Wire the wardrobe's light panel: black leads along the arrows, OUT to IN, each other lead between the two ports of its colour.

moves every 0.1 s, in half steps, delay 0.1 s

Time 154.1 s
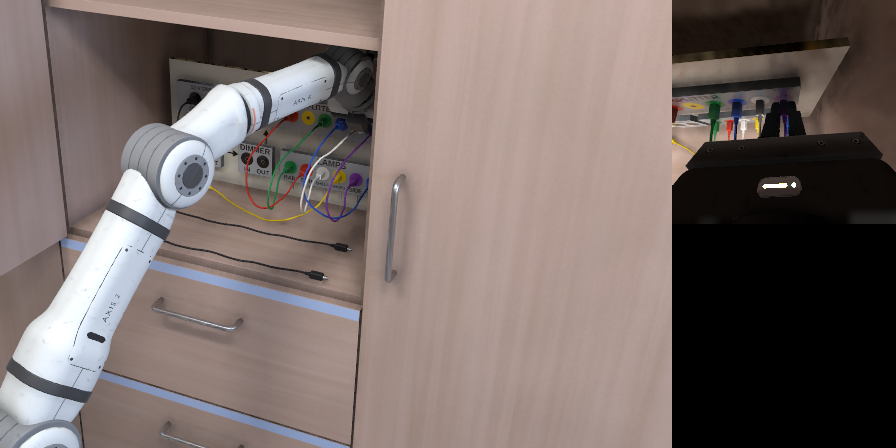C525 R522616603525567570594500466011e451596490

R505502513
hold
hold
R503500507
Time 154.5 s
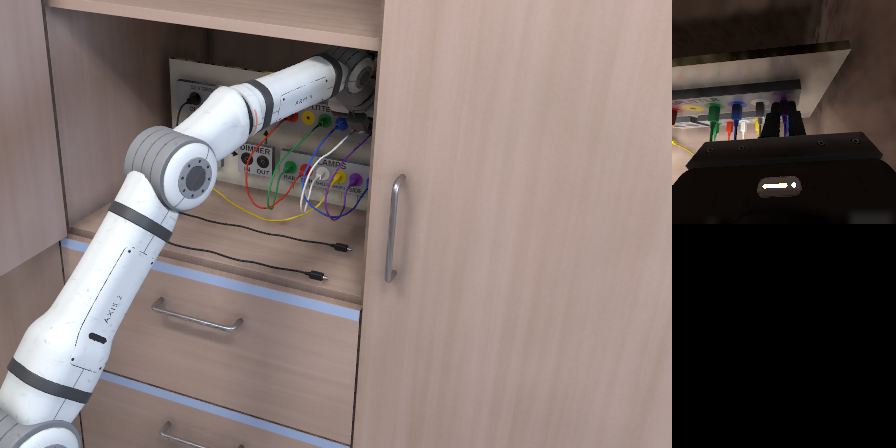C525 R522616603525567570594500466011e452597492

R500498500
hold
R500498500500500500500
hold
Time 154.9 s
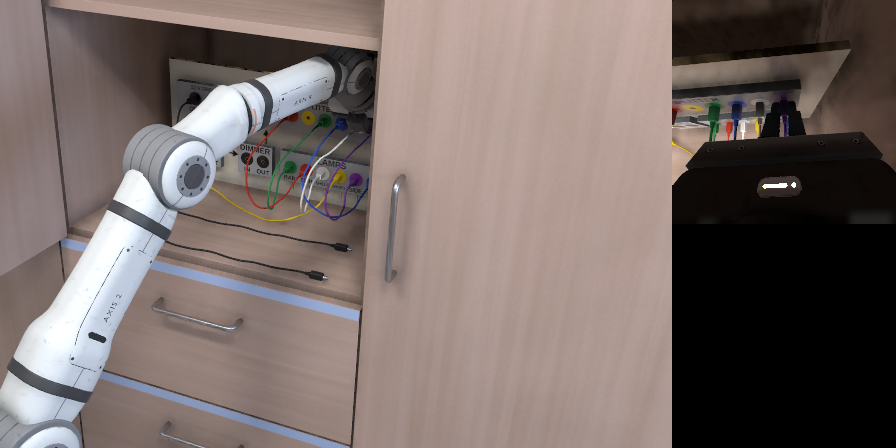C525 R522616603525566570594500466011e451596491

hold
R500498500500500500510
R500498500500500500509
hold
hold
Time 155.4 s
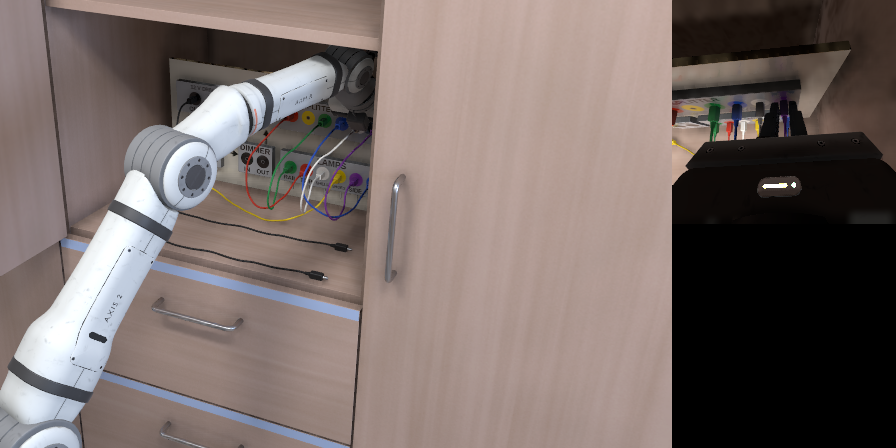C525 R522615604525567570594500466018e451596491

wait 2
R499494494503500499500
R497490491507500497500
R493480485511500495500
R487474484513498495500
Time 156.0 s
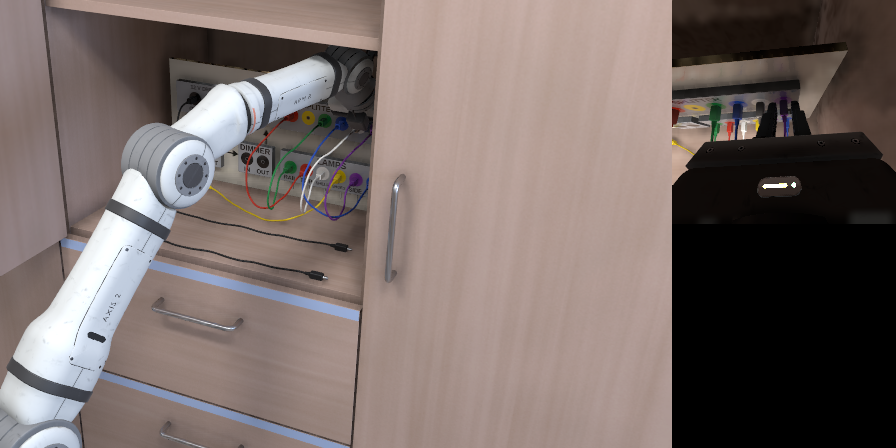C525 R522614603526565571594500466020e450595489

R470474487513494495500
R450478495511490495500
R421486509507484497500
R401492519503476499504
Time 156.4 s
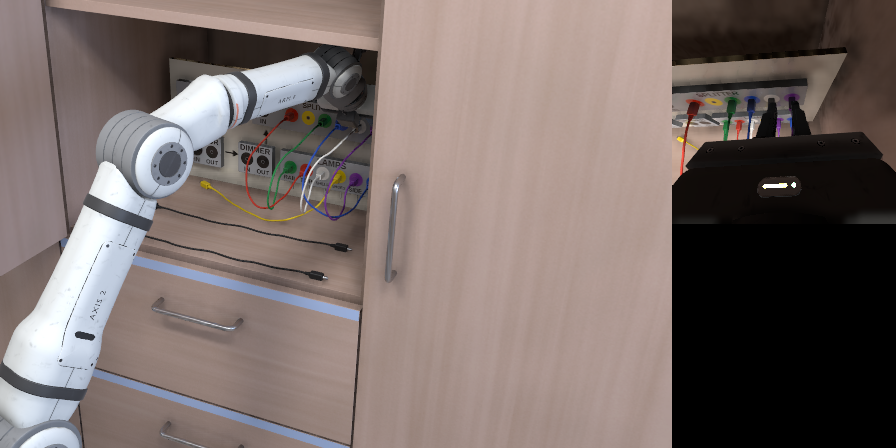C525 R516610600525557578595499470020e444588482

R389496528500472500500
R385498532498472499500
R384498534498472499500
R384502534497470501500
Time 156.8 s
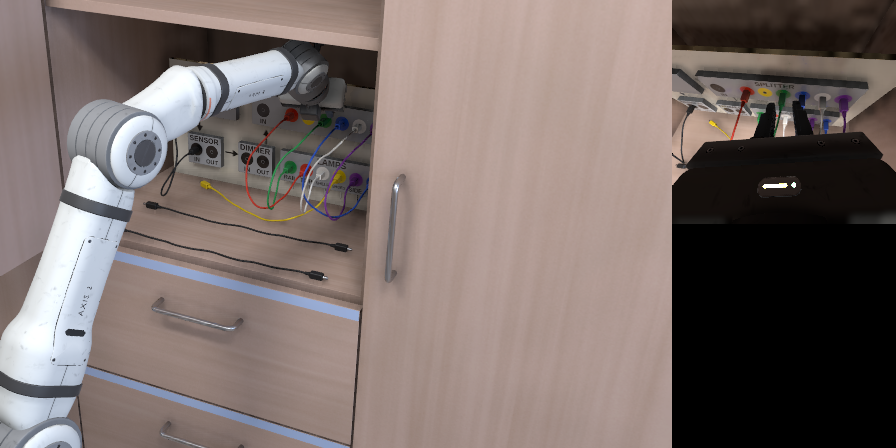C525 R493608605511556582599498488024e437585480

R385512532496468499500
R386524531496468499500
R394540527496468499500
R402556522494466501500
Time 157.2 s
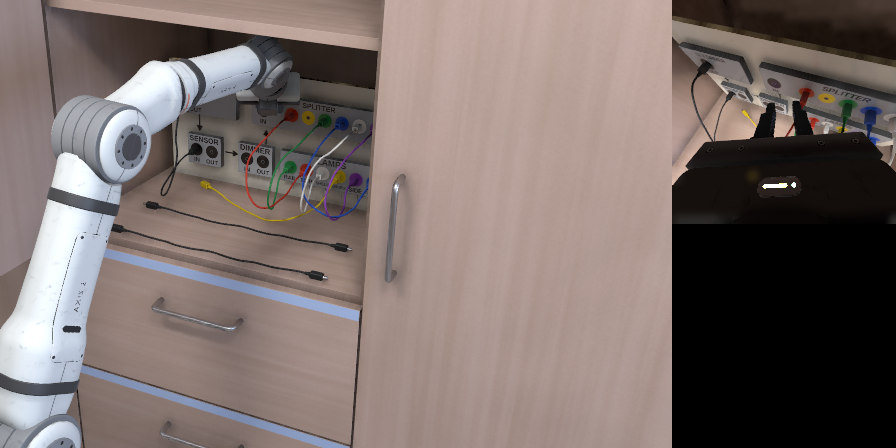C525 R469611612493559581599497510024e432584481

R415574521494468501500
R428588520493468500500
R441598522493468500500
R452600523493470500500
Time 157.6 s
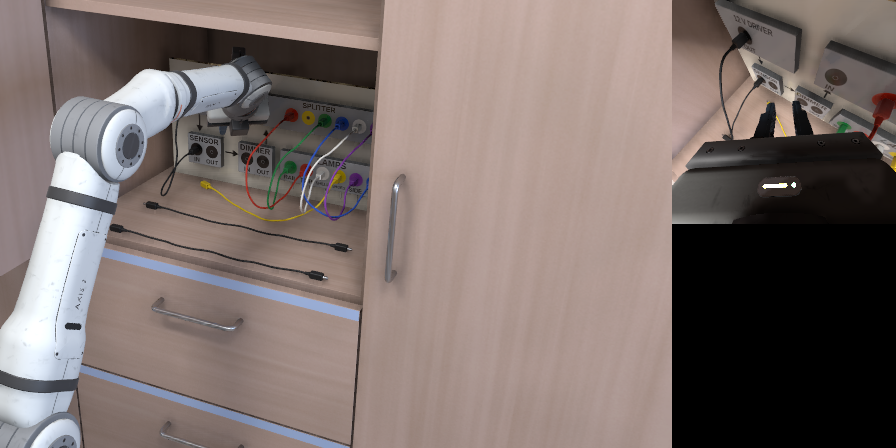C525 R450626616475562574594498533024e430586487

R464596524496474499500
R472586522496478499500
R483564517496484499500
R490540510498488499500
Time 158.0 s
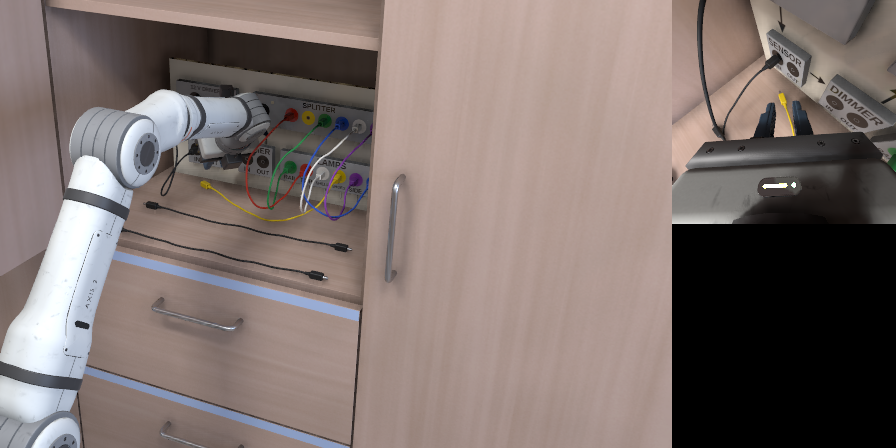C525 R442646621462565566586499551024e433593497

R497518505
hold
hold
hold
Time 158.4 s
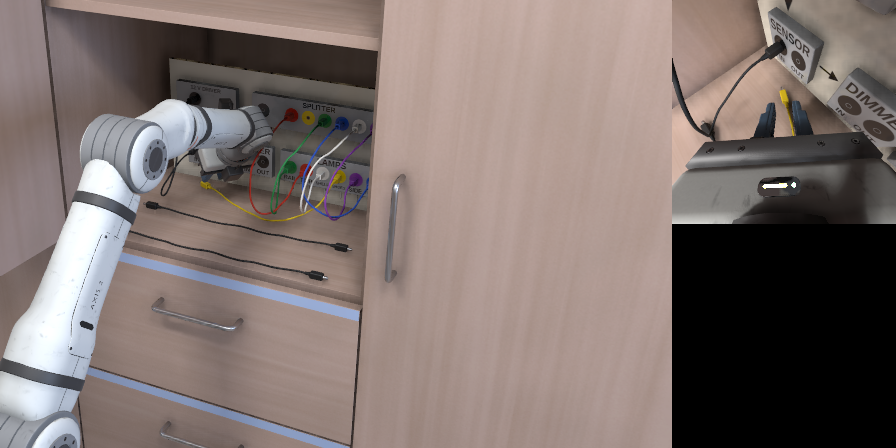C525 R441652623459566563583499555024e434596500

hold
hold
R489506516497502501500
R478514531497504501500
R475524539498506499500
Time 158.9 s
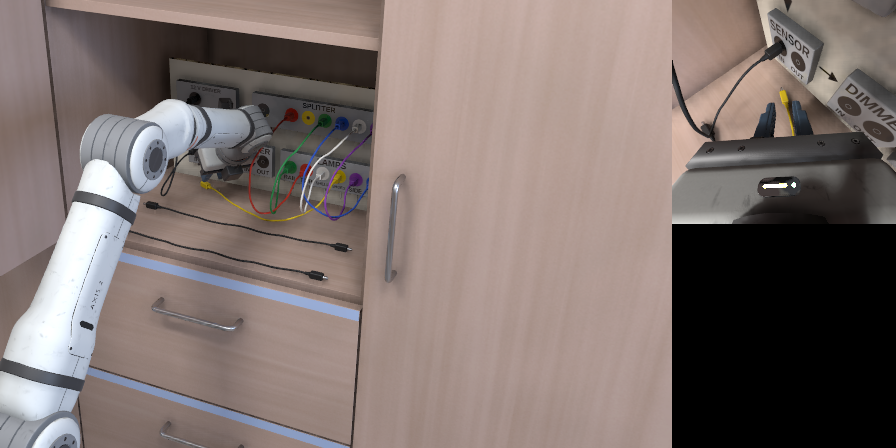C525 R440652623459566563583499555024e434597501

R482526529500506500500
R489524516
R497524505
R500514500
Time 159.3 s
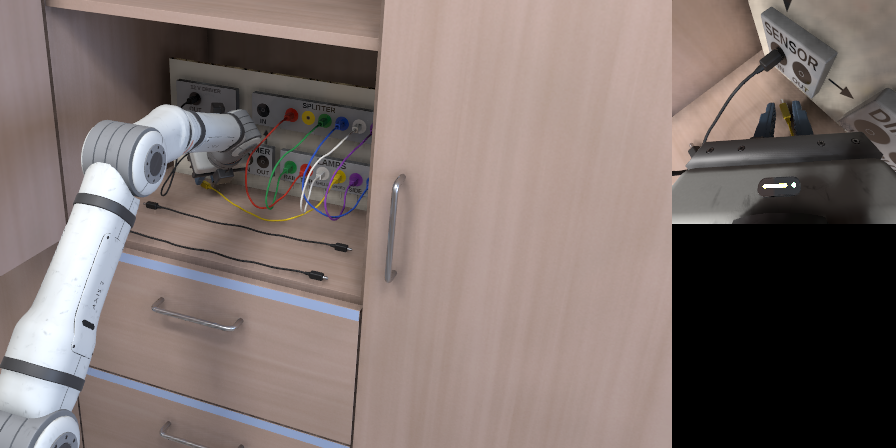C525 R436657630461567563585500552024e432600506

hold
hold
R501498498500500500476
hold
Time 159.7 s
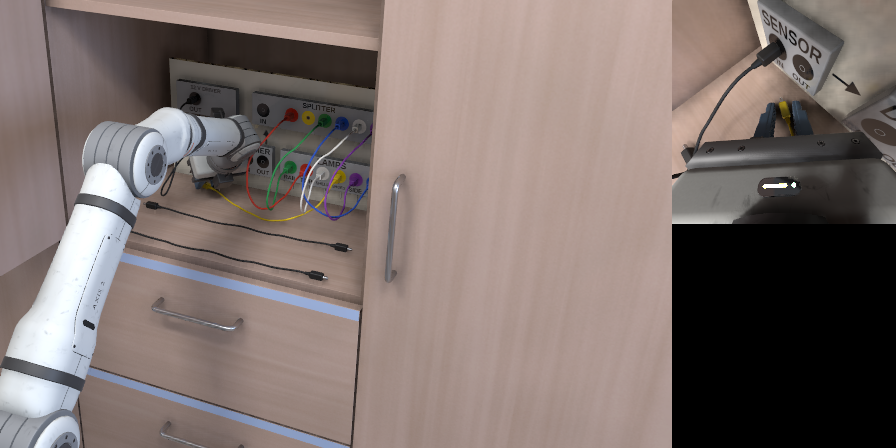C525 R436659630461567564585500552024e432601506

hold
hold
hold
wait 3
R508492488
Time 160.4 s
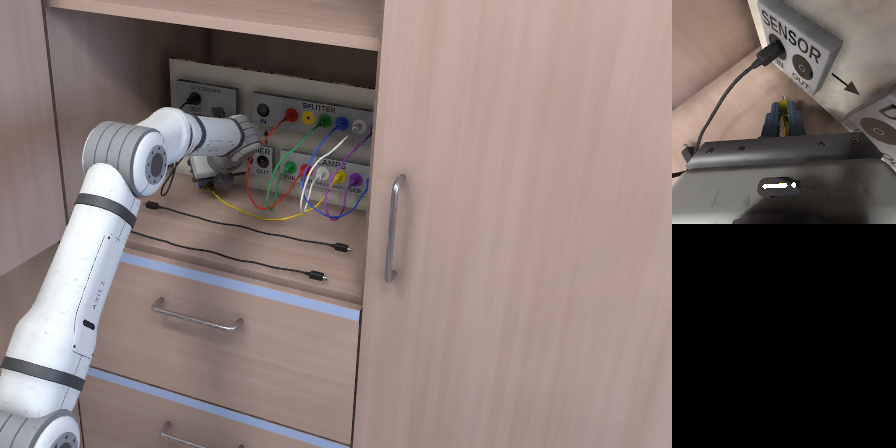C525 R436659630461567564585500552011e432601506

R514480476
R522456462502504501500
R523436455503508502500
R524412458509516504500
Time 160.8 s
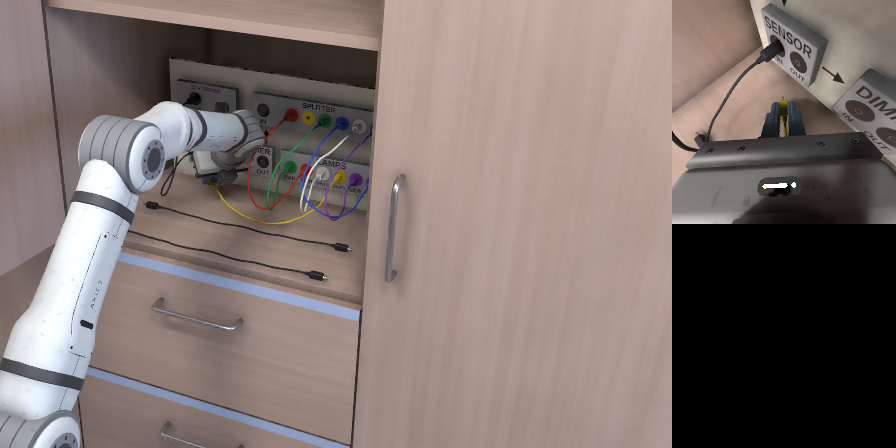C525 R439653625462566565586500550011e433597502

R523396467513524506500
R527390472514530505500
R538394473512532504500
R555400473512536504500
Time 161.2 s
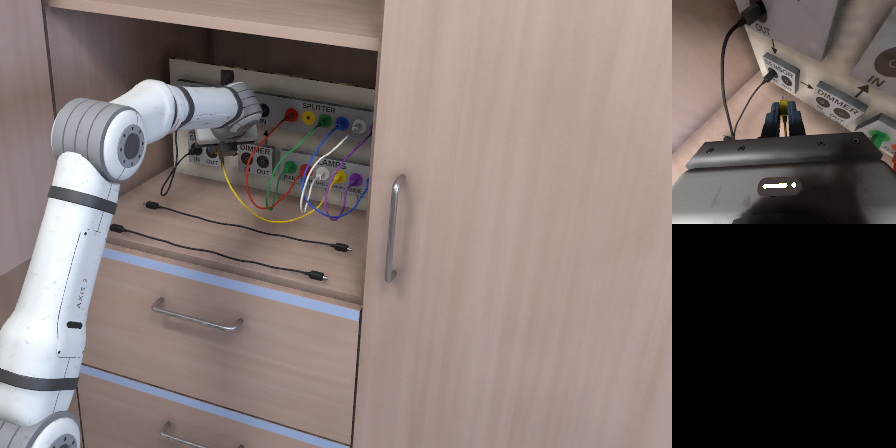C525 R445631618473558576594500534011e430587488

R569410475511538502500
R583422472504538501500
R591436470500540500500
R594458470494540501500
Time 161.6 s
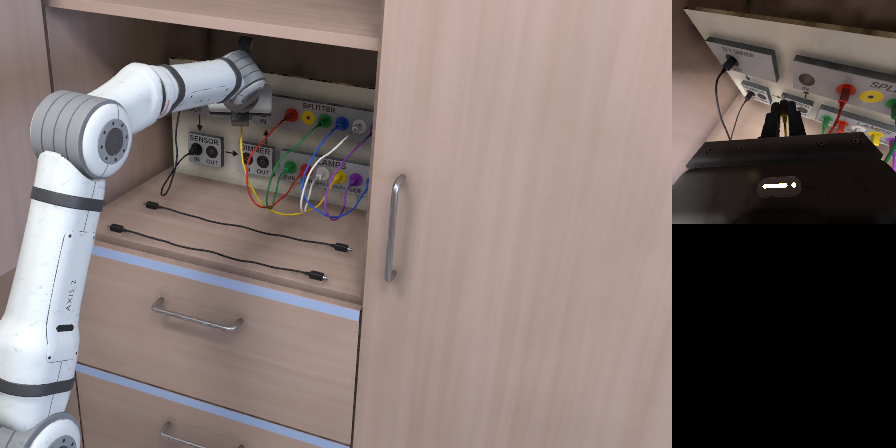C525 R458615613491554584599500511011e428582478

R587476473490538500500
R580502480484538501500
R570522487483536503500
R556532500483530503500
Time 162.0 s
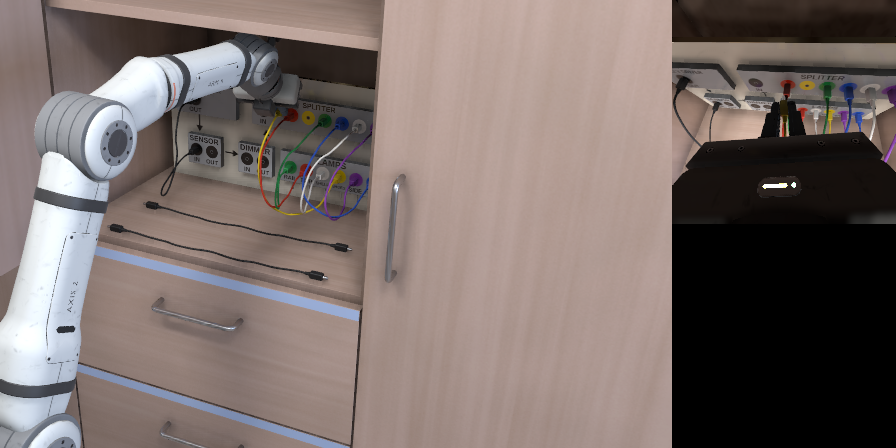C525 R478610607516561578598501479011e429582477

R545530512486522503500
R528520522492512502500
R516508523
R505500513
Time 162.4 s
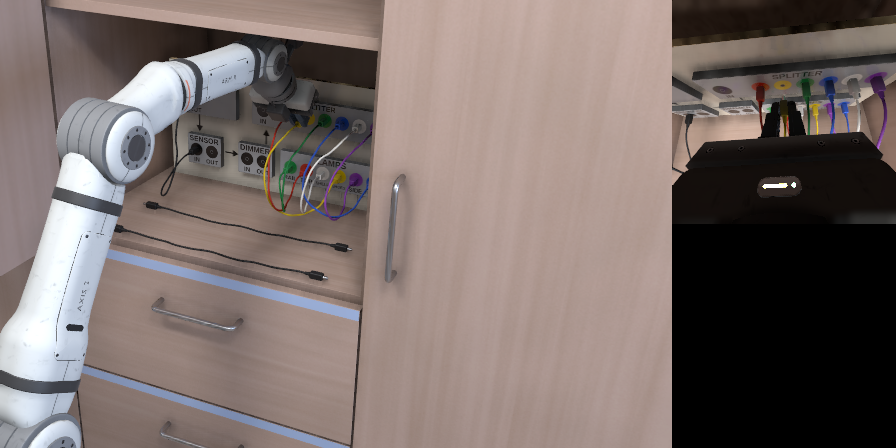C525 R487616610525567570594500466011e433586485

hold
hold
hold
hold
R501500506
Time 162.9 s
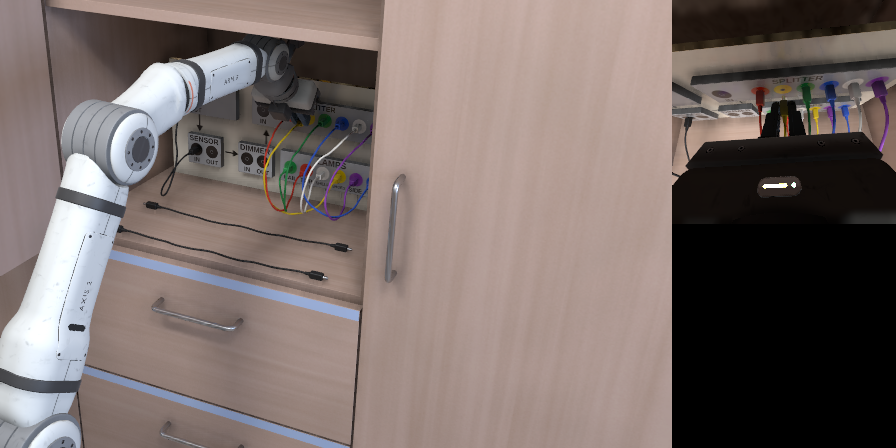C525 R487615611525567570594500467011e433587486

R504500512502502501500
R506502516
R507500517
R506500516501500498500
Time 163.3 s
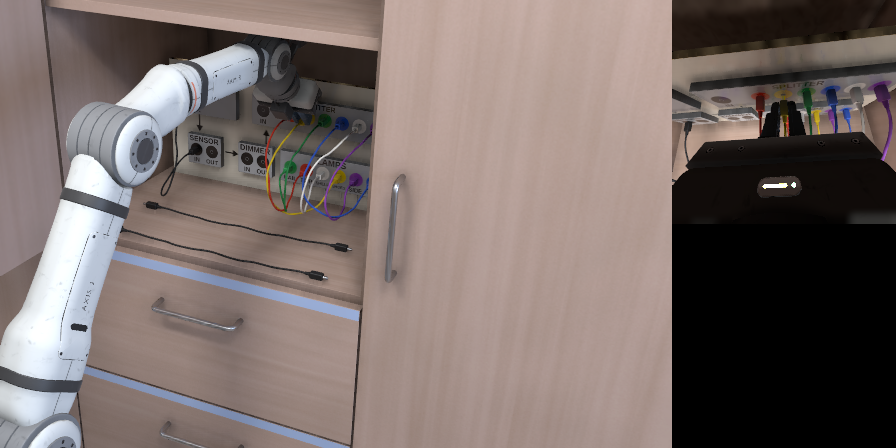C525 R488616613525567570594501466011e434588488

R506500516
R506502516
R505502513503500499500
R504504512
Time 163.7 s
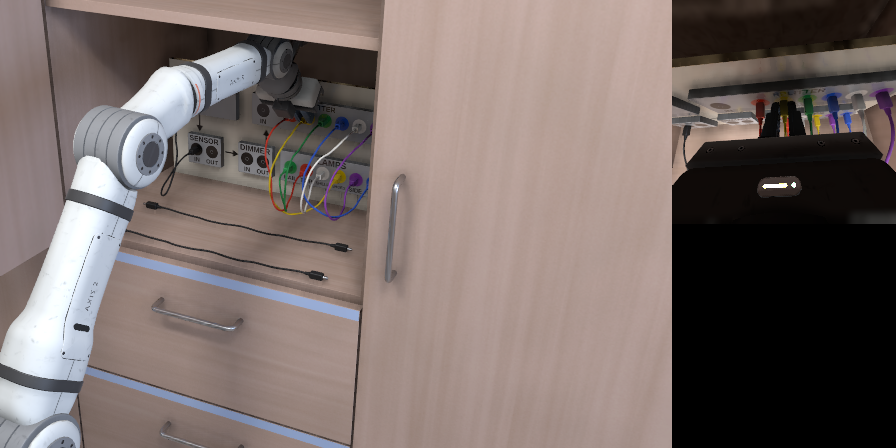C525 R489616615525567570594500466011e435590491

hold
hold
R501502506501500498500
R500500500
R500500500500500500500
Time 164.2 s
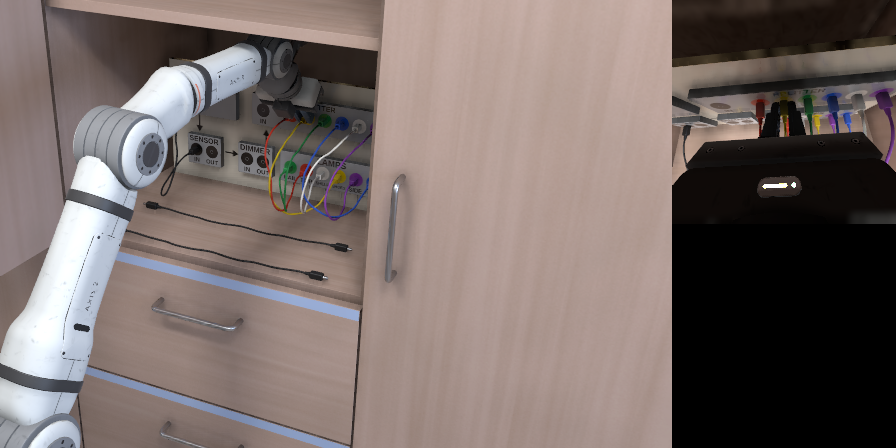C525 R489616615525567570594500466011e435590491

hold
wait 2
R500500500500500500510
R500500500500500500509
hold
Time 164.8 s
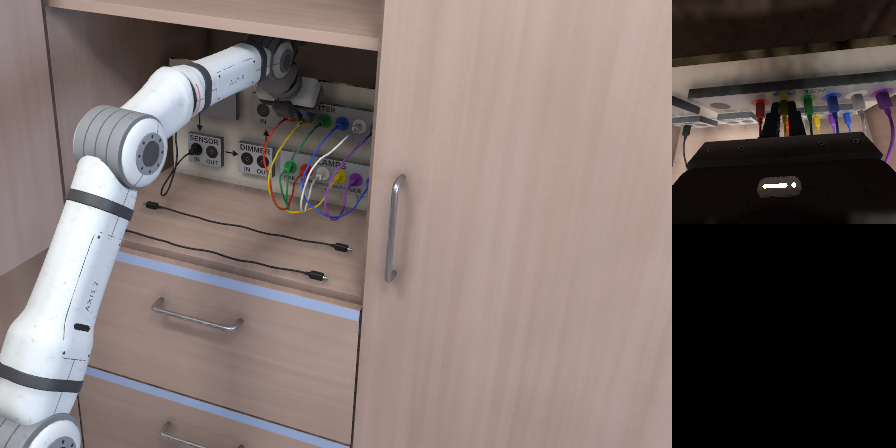C525 R489616615525567570594500466011e435590491

hold
hold
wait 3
R498494496503500499500
R496488492507500497500
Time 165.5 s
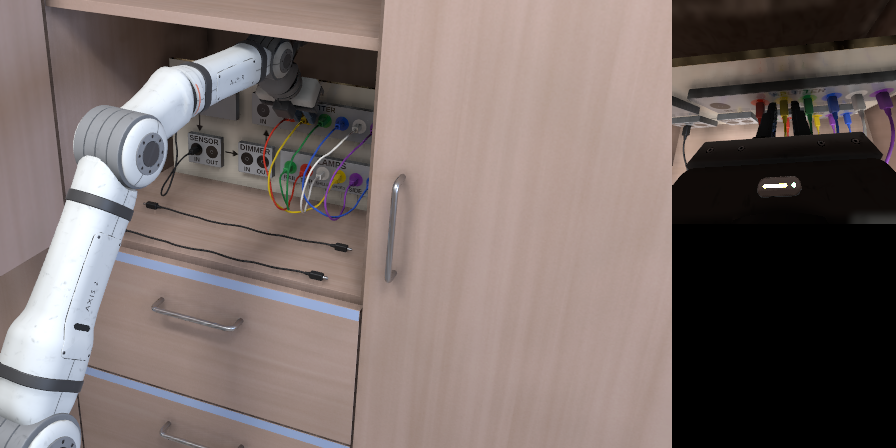C525 R489616616525567570594500466020e435590491

R494478484512500496500
R490472479513498495500
R479472471513492495500
R464478468511484495500
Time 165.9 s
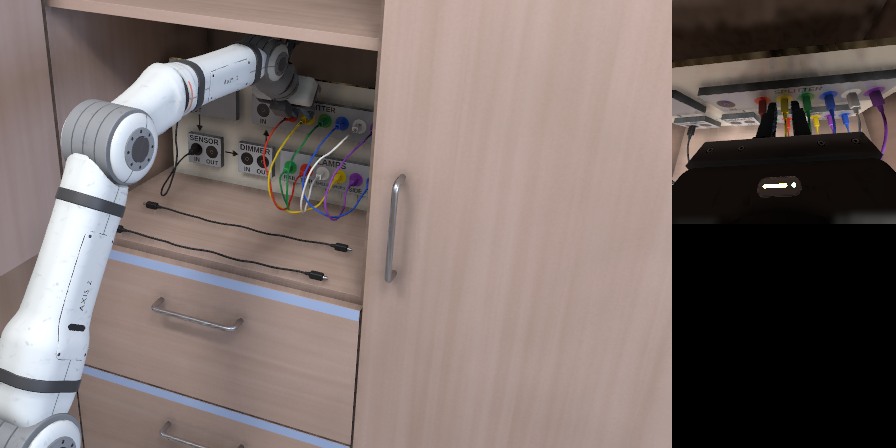C525 R487612613526561575594500466020e433586485

R449488465505474496500
R437496464501466498500
R432506465498462499500
R430510468496460499500
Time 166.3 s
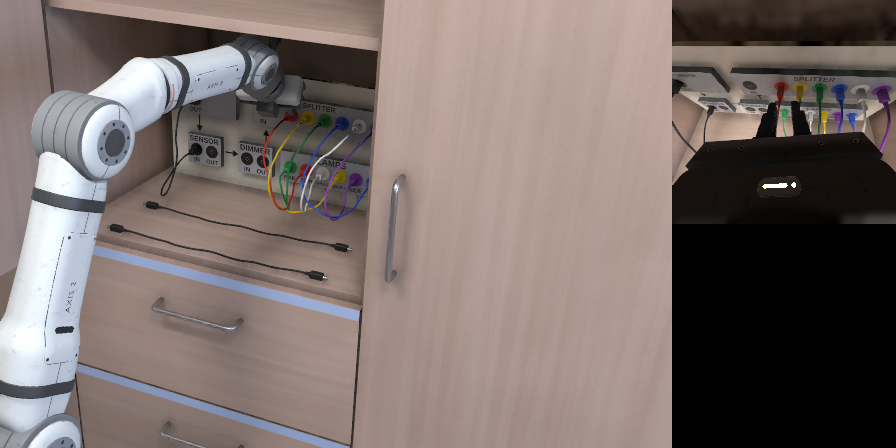C525 R477609605514556581599499483020e428581474

R430518471496460499500
R432524475496460499500
R435530475497458498500
R438536477497458498500
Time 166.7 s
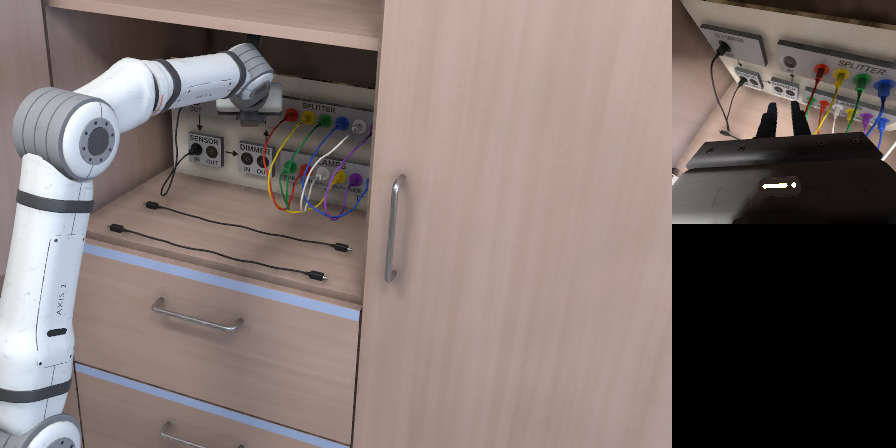C525 R463613599492558581599498512020e426578469

R442542475496460499500
R443548473496460499500
R446554472496460499500
R448556474497458498500
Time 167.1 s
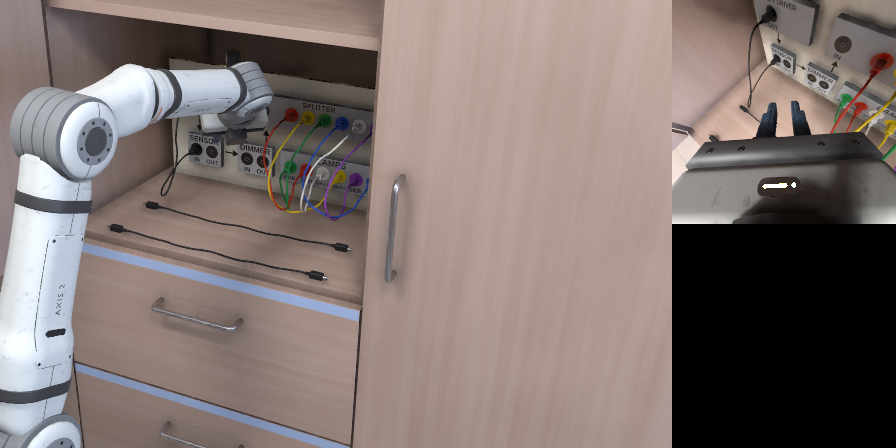C525 R452620594472560575593497537020e426578468

R449556479497458498500
R450558485496460499500
R447556495496460499500
R443554505497460498500
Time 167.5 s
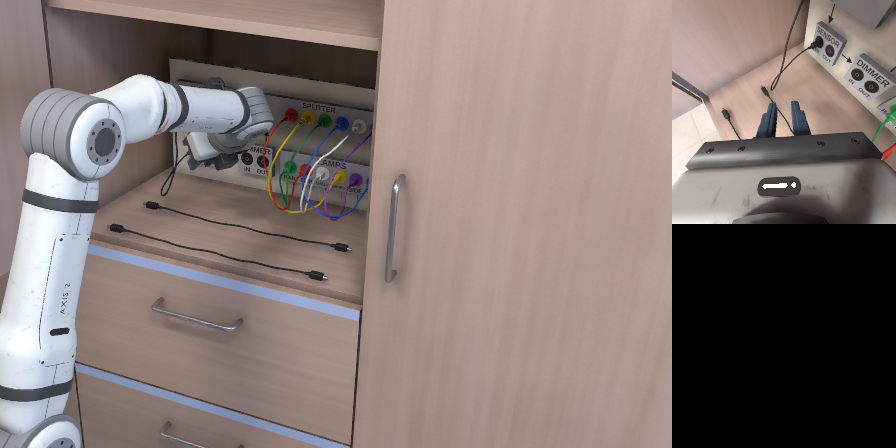C525 R439634589450563560575497566020e428580472

R443554519497460498500
R443550529496460499500
R445546537496462499500
R448540540497466498500
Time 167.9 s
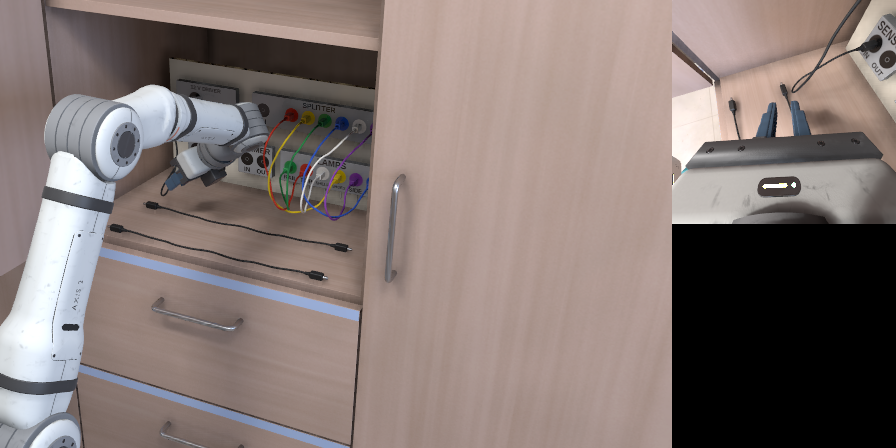C525 R427645592436565541553498585020e430585485

R458530532498476499500
R474518523500484500500
R488506511500492500500
hold
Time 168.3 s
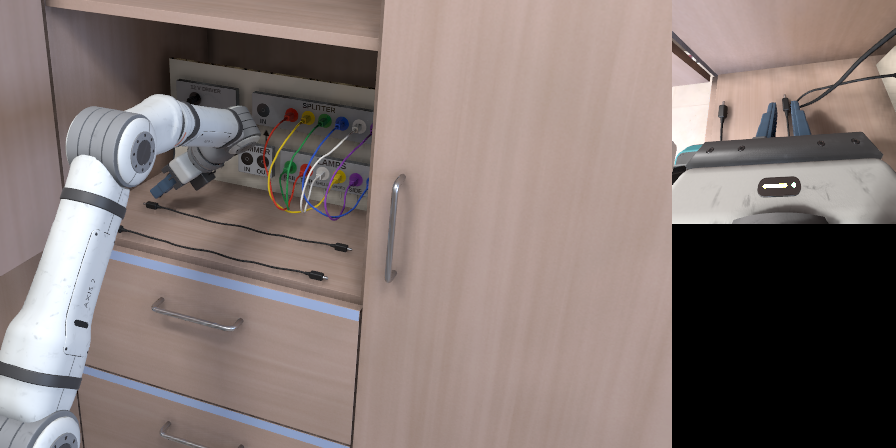C525 R418652599430567527535499594020e431593497

hold
hold
R496510502
R491520503
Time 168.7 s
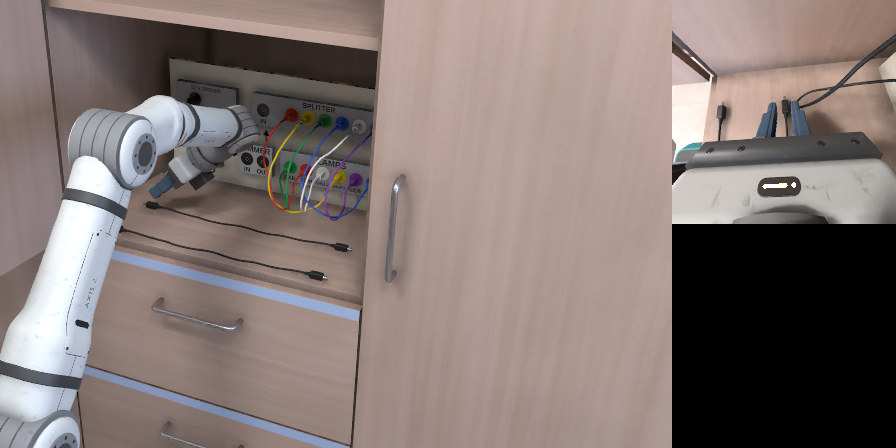C525 R418652599430567526534499594020e431593498

R487528505
R484530506500498500500
R489526505
R493516503
